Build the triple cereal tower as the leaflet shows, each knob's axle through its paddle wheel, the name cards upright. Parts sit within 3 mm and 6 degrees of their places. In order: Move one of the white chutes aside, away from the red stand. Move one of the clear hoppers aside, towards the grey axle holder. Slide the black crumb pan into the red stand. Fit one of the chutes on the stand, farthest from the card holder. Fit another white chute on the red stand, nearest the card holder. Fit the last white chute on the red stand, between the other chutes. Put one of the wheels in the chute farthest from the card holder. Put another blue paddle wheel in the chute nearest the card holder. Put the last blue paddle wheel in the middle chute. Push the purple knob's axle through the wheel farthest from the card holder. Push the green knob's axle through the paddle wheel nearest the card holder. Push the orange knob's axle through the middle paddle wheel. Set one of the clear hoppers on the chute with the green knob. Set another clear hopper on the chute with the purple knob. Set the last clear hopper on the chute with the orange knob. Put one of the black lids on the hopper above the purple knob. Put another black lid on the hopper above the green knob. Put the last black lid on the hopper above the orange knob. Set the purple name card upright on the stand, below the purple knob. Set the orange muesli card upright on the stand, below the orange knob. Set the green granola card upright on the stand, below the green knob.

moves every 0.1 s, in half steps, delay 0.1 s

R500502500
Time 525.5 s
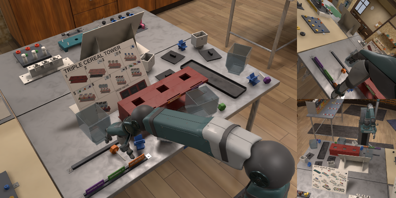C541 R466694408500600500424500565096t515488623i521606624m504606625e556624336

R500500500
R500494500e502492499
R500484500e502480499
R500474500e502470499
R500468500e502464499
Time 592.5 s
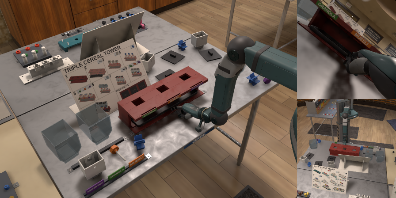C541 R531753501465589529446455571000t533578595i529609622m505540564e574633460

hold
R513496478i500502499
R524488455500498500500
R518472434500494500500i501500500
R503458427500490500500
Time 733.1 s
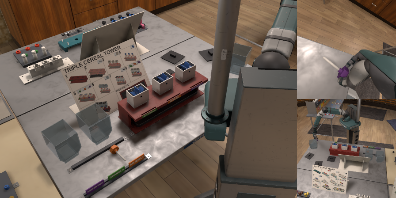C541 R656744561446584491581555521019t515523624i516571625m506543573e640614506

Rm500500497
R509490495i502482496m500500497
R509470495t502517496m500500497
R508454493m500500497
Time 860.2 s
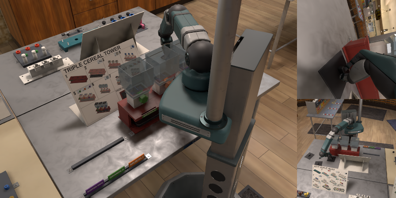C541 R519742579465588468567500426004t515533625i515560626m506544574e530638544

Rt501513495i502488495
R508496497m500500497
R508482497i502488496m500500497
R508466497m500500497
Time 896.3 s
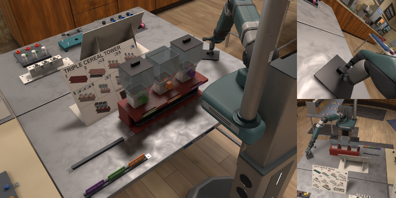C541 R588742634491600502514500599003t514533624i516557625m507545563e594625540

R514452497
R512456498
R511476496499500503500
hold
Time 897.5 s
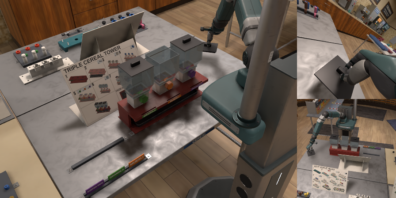C541 R580721626488599502514500599003t515533624i516557625m507545563e591607534

R439402433497482499500
R434400431497482499500
R434400431497482499500t504512497
R435400434497480499500
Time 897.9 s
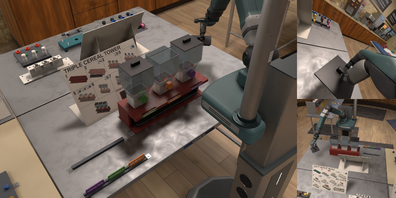C541 R566701613489599500502500600003t515533624i516557625m507545563e586587522

R433400435497480497500
R431400434497480497500
R430402432497480499500
R431404427497478499500
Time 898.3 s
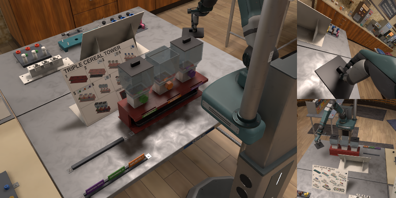C541 R552681600491600498489501599003t517533624i516557625m507545563e582572507

R431406423497478499500
R433412416497478499500
R432420408499476498500
R432432397499474498500
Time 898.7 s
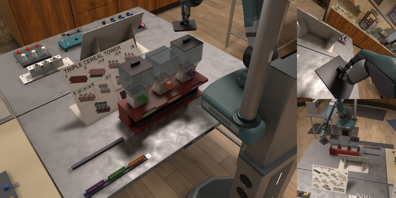C541 R538663584493600496474502597003t517533624i516557625m507545563e581561489

R433442386500474500500
R436458379500474500500
R438470372502472499500
R440482366503470501500
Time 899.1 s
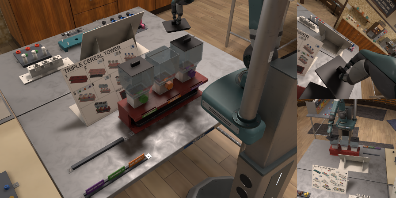C541 R526653562495600496457501590003t517533624i516557625m507545563e585556472

R441488364503468503500
R440496360503468503500
R441502362503468503500
R448520381503472503500
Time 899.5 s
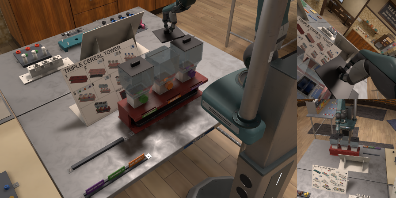C541 R515651537494600498438498579003t517533624i516557625m507545563e591554458

R458536404501476504500
R471550438
R483550466
R489534483500498500500
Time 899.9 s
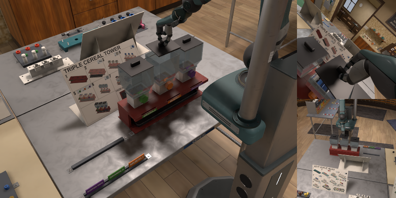C541 R509658523493600499428496570003t517533624i516557625m507545563e593554456

R493514486
R495502487
hold
hold
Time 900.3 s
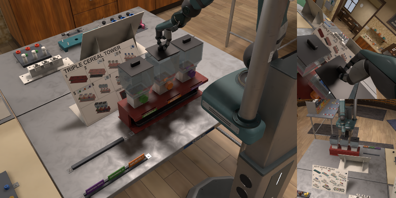C541 R509661522493600499428496569003t517533624i516557625m507545563e590554458

hold
R495498491501496497500
R495496491505492496500t501512496i501490497
R493494492507490495500
R493494492506490493500
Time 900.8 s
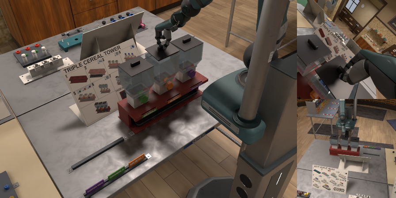C541 R508661522494600500426496567003t517533624i516558625m507545563e590554458

R495496491506490493500
R495496491504490494500
hold
R495498491502498499500
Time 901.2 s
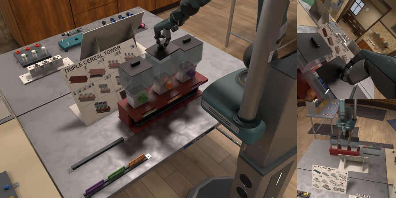C541 R508660522498600503421497561003t517534624i516558625m507545563e590554458

hold
hold
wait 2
R500506489
R500512487502498499500
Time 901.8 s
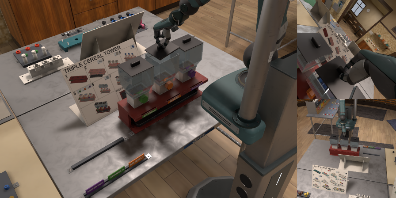C541 R508660522499600504420497560003t517534624i516558625m507545563e590554458

R500514487
R498512490
R497508491
R494508489
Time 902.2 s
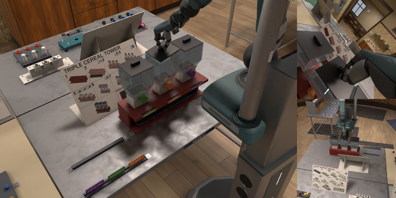C541 R508662522499600505420496560003t517534624i516558625m507545563e589554459

R493508488
R496510489
R499514492501502502500t501511497i502488496
R502516495
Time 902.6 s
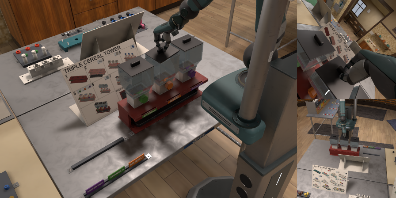C541 R508664522499600504420496559003t517534624i516558625m507545563e588554460

R502510493501502502500
hold
hold
hold
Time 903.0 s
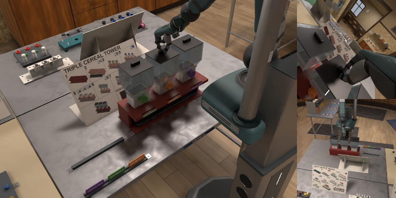C541 R508666522498600505421495560003t516533624i516558625m507545563e587554461

hold
Rt500506498i501494498
Rt500499500i500499500
Rt500498500i500502500
R497502492t500496500i499504500
Rt500495500i499507500m500500502
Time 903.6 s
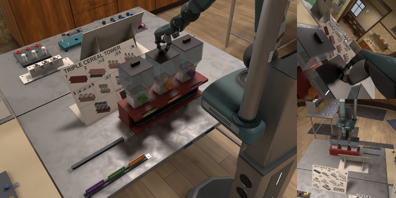C541 R508666522498600505421495560006t516531624i516559626m507545563e587554461

Rt500496500i500507500m500497504
Ri500504500m500499507
Rt499500500m500500504
R497492491m500500503
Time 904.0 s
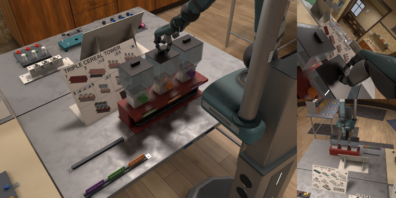C541 R508666522498600505421495561013t516527624i515566626m507543567e587554461

R497480491m499500502
R497468491
R497460491m500500502
R497456491m500500502
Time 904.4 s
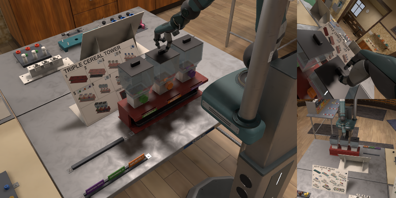C541 R508663522498600505420495560013t515527624i515567626m506543570e589554459

R497456491m500500502
R497466491m500500502
R497482491m500501502
hold
